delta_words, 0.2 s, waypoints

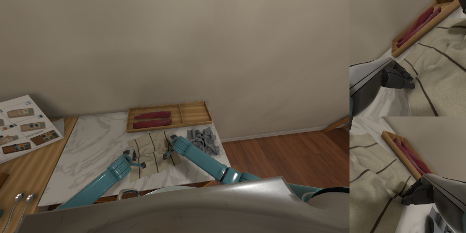R -16 683 302, 0 100 -1, -35 1 94, 0, tips 15 43 126, 22 52 126, 2 48 125. L -236 683 220, 0 100 0, 32 0 -95, 0, tips 16 -41 126, 22 -54 126, 6 -54 127. Base. Camera 1542, 0 79 61, 100 0 0

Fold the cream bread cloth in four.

R up 7 tipaway 0t504539480i496472486m503489493 L up 6t504458479i497526487m499516491 B500500500
